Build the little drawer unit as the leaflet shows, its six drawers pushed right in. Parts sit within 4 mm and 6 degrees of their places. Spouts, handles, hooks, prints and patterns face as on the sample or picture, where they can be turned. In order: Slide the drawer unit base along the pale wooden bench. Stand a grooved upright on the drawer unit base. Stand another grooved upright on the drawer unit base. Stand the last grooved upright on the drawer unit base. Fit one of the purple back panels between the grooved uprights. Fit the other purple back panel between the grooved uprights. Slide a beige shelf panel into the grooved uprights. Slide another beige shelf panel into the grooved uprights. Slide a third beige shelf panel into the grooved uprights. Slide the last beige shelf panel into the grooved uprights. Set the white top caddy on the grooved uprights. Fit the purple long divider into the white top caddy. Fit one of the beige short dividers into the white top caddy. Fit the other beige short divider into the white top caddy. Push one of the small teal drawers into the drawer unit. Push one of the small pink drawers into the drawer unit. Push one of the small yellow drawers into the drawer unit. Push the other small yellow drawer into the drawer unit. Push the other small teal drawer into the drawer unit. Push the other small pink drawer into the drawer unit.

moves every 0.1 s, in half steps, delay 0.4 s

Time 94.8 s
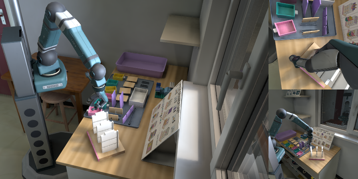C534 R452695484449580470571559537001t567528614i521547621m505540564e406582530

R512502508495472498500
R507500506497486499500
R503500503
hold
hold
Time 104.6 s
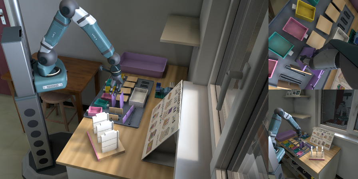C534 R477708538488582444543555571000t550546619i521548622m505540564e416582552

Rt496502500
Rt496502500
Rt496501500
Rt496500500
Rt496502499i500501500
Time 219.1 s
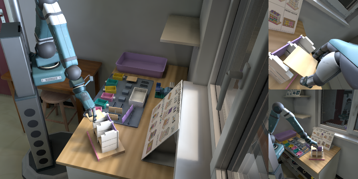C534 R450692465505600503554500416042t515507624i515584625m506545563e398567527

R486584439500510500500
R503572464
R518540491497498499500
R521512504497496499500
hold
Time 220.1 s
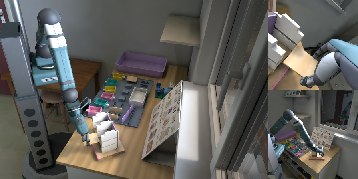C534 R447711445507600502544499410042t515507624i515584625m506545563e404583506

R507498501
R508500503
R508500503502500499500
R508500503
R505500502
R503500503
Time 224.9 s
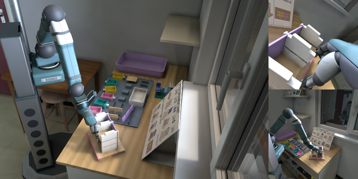C534 R455711461513599506546500411051t515502625i515592625m506543574e408580512

R473492487502508499500
R468484485502510499500
R471474488500506500500
R485450506498500501500
R503430533499490503500
R522426569497480503500
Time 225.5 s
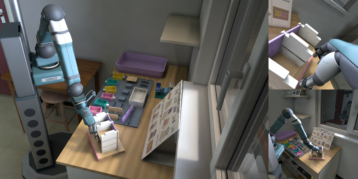C534 R452710460513599506544500410051t515502625i515592625m506543574e407580512

R533434595497472503500
R540460613496466506500
R546486626496460506500
R549504634495456504500
R550512635495454504500
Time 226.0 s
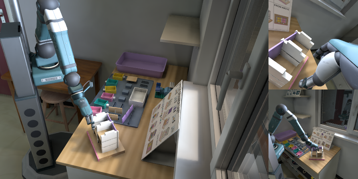C534 R451697466511599505548499412051t515502625i515592625m506543574e400570523

R548518636495454504500
R548524636494454502500
R548530636494452502500
R548532636494452502500
R547534639494452502500
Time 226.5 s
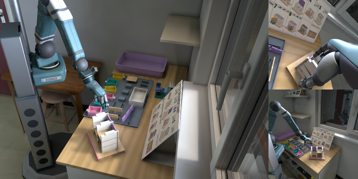C534 R461693498505600503576498435051t515502625i515592625m506543574e399564538

R547534639494452500500
R546534637494452500500
R544534638494452500500
R544532638495454498500
R542532638495456498500
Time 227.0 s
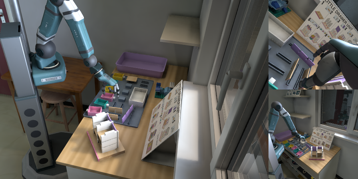C534 R472700531502600498596498473051t515502625i515592625m506543574e409567547

R540534639495458498500
R540534639495458498500
R541534637495460498500
R541534635495462498500
R540534637494464496500
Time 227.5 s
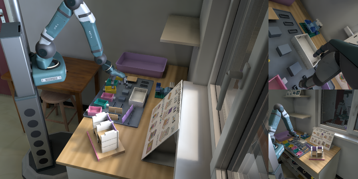C534 R484708564504600492599497515051t515502625i515592625m506543574e422574559

R539534635494466496500
R536532628494468496500
R532528614496472495500
R523522586498480496500
R512514556499488498500
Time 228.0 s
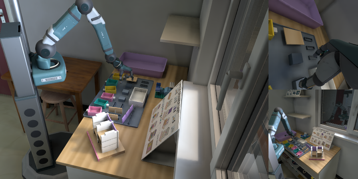C534 R495716598509599487587498548051t515502625i515592625m506543574e432584576

R505506528
hold
hold
hold
Rt499496500i506504500
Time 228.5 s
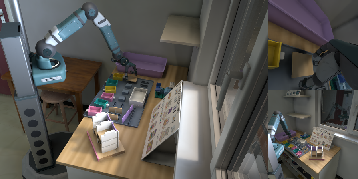C534 R502723622514598485575499566051t515502625i515592625m506543574e436594588

hold
Rt500497500
hold
hold
hold
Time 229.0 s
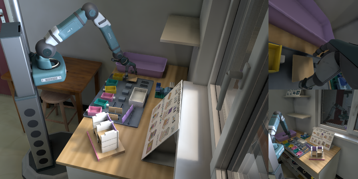C534 R503723624515598486575498566054t514500625i518594625m506543574e436595589

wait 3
R504510498499498498500
R506518498497496497500
R504522498
R502516499503504501500
R502510499512518508500
R503504497519532516500
R504500494525542520500
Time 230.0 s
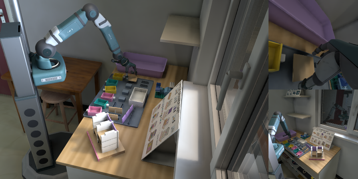C534 R503725623516598485574498567056t515498625i521596625m506543574e437596589

R502500495529548518500
R501500493530548516500
R501502493531548513500
R499502492534548510500
R499502492535548507500
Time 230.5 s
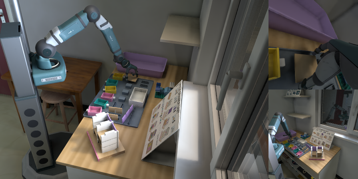C534 R504727623505600495586498550056t515498625i521596625m506543574e439598589

R497502493538546504500
R497504493539544501500
R495506493542542498500
R495506493543538495500
R496504495536530494500
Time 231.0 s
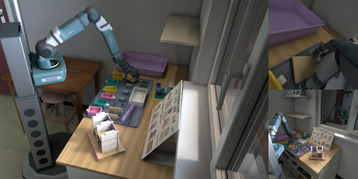C534 R503727623498596526600500508056t515498625i521596625m506543574e440599587

R497504497526520496500
R498502496514510498500
hold
R500500500502500499500
hold
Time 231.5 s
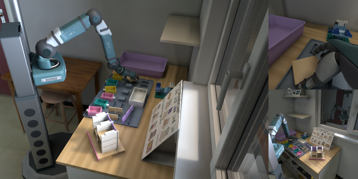C534 R503728622515580558596502473056t515498625i521596625m506543574e442603587

hold
R500494500492494501500t501503500i496496500
R503486501484490502500t500504500i494494500
R505470502478482505500t500504500
R505462502469476504500i498496500
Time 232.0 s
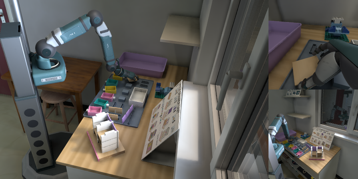C534 R503728622519576562595503468056t515498625i521596625m506543574e443604587

R506472500463468500500t500507500i500491500m500500498
R507490497460462497500t500501500i500501500m500501500
R509500496459458495500i500503500
R507502495459456495500m500500501
R507502495459456495500
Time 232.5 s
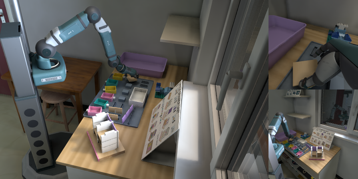C534 R503723622510586551598501480049t515502625i515590625m506543574e440598586

R505502496464456496500
R503502497471466499500
R504502498482478499500
R502502499491488499500
hold
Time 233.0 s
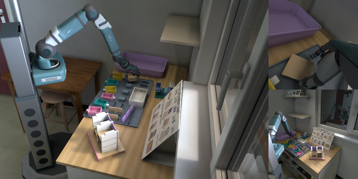C534 R505723620500598517598497519048t515504625i515590625m506544574e438595585

hold
R497506503503502501500
R495516504504504500500
R497524503503504501500
R498526501
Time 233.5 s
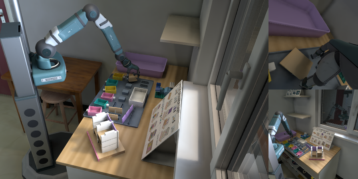C534 R505723619499600502593500537048t515504625i515590625m506544574e438595585

R500516500
R500506500
hold
hold
Rt500504500i500495500
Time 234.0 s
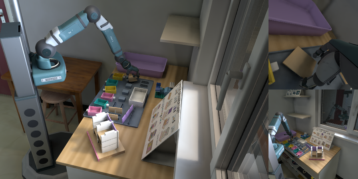C534 R505728619499600503594500535048t515504625i515590625m506544574e440599587

hold
R500500500i500495500
Rt500504500i500496500
Rt500503500i500496500
Rt500508500i500492500m500500497
Rt501512500i501488500
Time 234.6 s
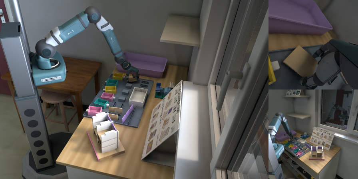C534 R505729619499600504594500535043t515507625i515586625m506544574e440599587

Rm500500497
Rt501513499i501488499m500500497
Rm500500497
Rm500500497
R500498500m500500497
R499484498
R496470491500502500500m500500497
R487460458500508500500
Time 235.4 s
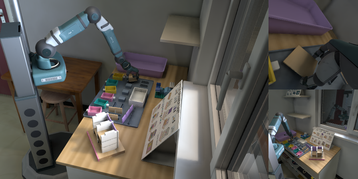C534 R505729619499600504594500535041t515508624i515584625m506544569e440599587

R476458421500514500500m500500497
R467460395500520500500
R464464381500522500500
R461466375500524500500t500512500m500501499
R459468374501526502500
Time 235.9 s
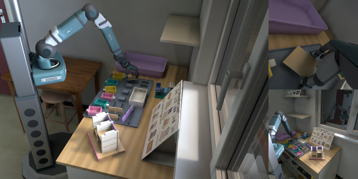C534 R503722613499600504595500532041t515508624i515584625m506544565e438594584

R456468373501528502500
R455468371500530500500
R455470371500530500500
R455470371498532501500
R451470371499532503500
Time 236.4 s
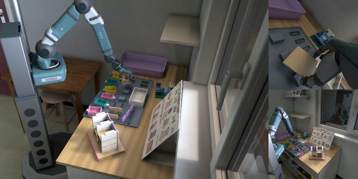C534 R492713583500600505599500510042t515507624i515584625m506545563e430581569

R449470372499534503500
R446468371500536500500
R446468371500538500500
R445470371500538500500
R443470372498538501500
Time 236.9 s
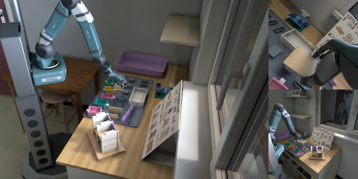C534 R480704551501600506598500482042t515507625i515584625m506545563e419571554

R441470373498538501500
R439470374501538502500
R436472373500540500500
R434478372498538501500
R432486372498538501500
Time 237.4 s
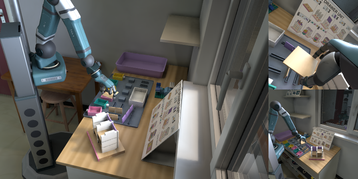C534 R466696519504600505586499450042t515507625i515584625m506545563e404565544

R433494374500536500500
R436502388500532500500
R445506404498526501500
R453508424498520501500
R461516438500516500500
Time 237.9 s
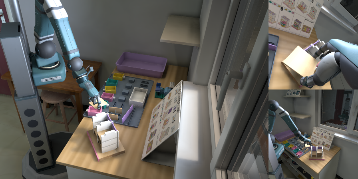C534 R450690488506600504564500423042t515507625i515584625m506545563e394563538

R462546440500516500500
R465576441500516500500
R480586456
R497576477
R514546496497496499500
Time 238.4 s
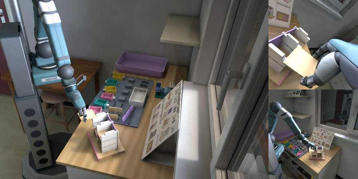C534 R439694467507600503547500412042t515507625i515584625m506545563e393565529

R522516506497494499500
R516500507
R506498504500498500500
hold
hold
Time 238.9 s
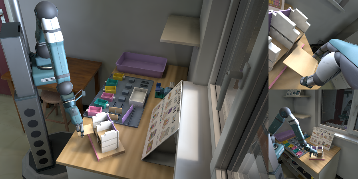C534 R438711460507600503543500410042t515507625i515584625m506545563e401577512

R503500503502500499500
R506500504
R506500504502500499500
R506500504
R508500503502500499500
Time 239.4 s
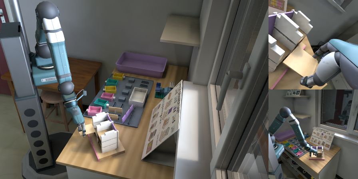C534 R439711461507600503544500410042t515507625i515584625m506545563e402577512

R508500503
R505500502
R503500503
Rt502512500
hold
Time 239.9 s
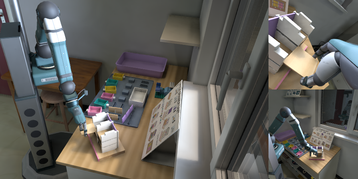C534 R441711462507600504544501410042t515507625i515584625m506545563e402577512

hold
R508500503501502497500
R516502508500502496500
R524502512502500495500
R528500515502500495500
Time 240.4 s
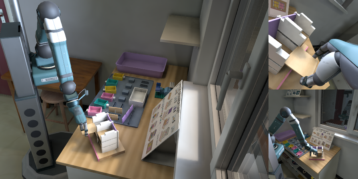C534 R441711463507600505545501410042t516507625i515584625m506545563e403577513

R528500515502500495500
R524500512502500495500
R514500507
Rt500513499
hold
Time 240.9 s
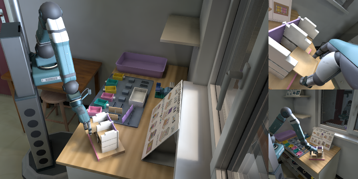C534 R447711465511599506544500410042t516507625i515584625m506545563e405578513

hold
Rt500506500i500494500
Rt501500500i500499500
Rt500498500i500502500
Rt500496500i500504500
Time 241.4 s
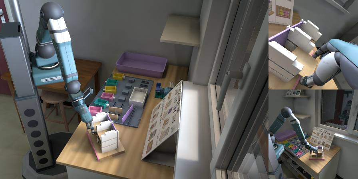C534 R449711466513599507544500410042t515507624i515584625m506545563e406578514

Rt500494500i500507500m500499503
Rm500499506
Rt500499500i500503500
Rm500500506
Rm500500506
hold
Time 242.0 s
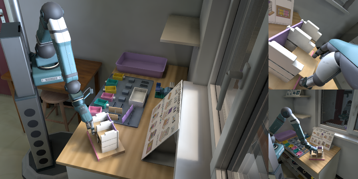C534 R449711467513599507544500410048t516503624i515589625m506544563e406578514

R494500496500502500500m500500503
R483500490500506500500
R470500491500506500500
R459500500499504503500
R457500518498500505500
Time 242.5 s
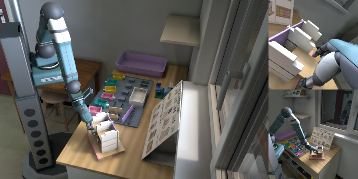C534 R449711467513599507544500410051t515502624i515592625m506543573e406578514

R464500539496492506500
R481500547496490506500
R503502540500492500500
R520502528503498497500
R530500520504500494500
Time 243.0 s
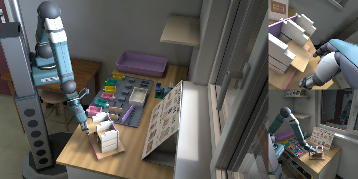C534 R441711467512599506541500409051t515502624i515592625m506543574e403577514

R530500516504500494500
R527500513502500495500
R522500511
R516500508501498497500
R509500505
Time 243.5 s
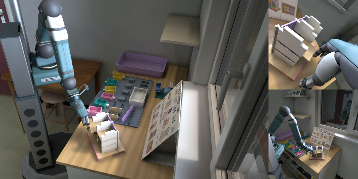C534 R442711476512599506545500411051t515502624i515592625m506543574e404575517

hold
hold
R487496495500504500500t500506500i500493500
R476488488501506502500t500512500i500487500
R474458494500500504500i500487500
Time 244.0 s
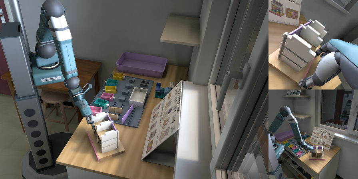C534 R447711478515599507546500411051t515502624i515592625m506543574e407576518

R485428506498488510500t499511500i500488500
R511412532494468518500t499510500i500488500
R539416557493446525500t500509500i500488500
R555446575491432532500t500509500i500488500
R563478584490422532500t500510500i500495500
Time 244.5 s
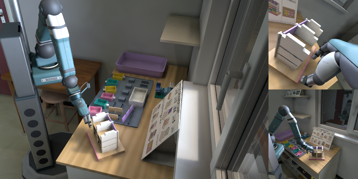C534 R444707477513599507545501410035t515511625i515580625m506543574e403573520

R565504590489418531500i500497500
R566516592489418531500t501506498i501492498m500500499
R565522594488416529500t500504500i500497500m499500500
R563526595487416527500t501506498i501494498m500500499
R562530598487416525500t501513496i502489496m500500497
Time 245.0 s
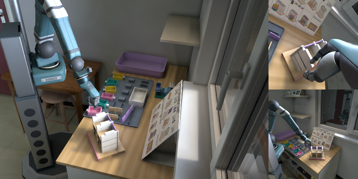C534 R451691491488599499581509442013t515525625i515564625m506543574e395563538

R560530598486416523500t500501500i500499500m500500501
R560530598487414521500t500503500i500497500m500500499
R558530599487414521500t499492503i498508503m500500502
R558530599486414519500t500496502i499506502
R558532597486414519500
